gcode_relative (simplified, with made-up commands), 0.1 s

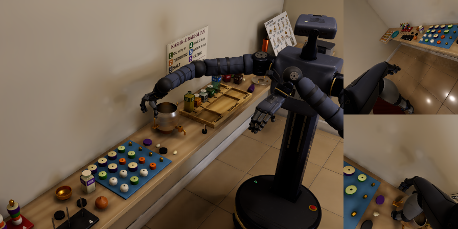R 569 -561 207, -8 1 -100, -12 -99 0, 63, tips 15 8 124, 24 86 125, 7 86 125, -10 40 66, -21 39 59. L 546 15 367, 0 0 -100, -93 37 0, 96, tips 15 12 123, 21 -106 124, 4 -106 125, -13 -107 122, -28 -104 102. Base. Camera 1767 469 1192, -68 -51 -53, -60 80 1

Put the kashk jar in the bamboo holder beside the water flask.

T1 G91 G1 X0.0 Y0.0 Z0.0 A0.0 B0.0 C0.0 S63.6
M100 (base) 31.2 0.0 0.0
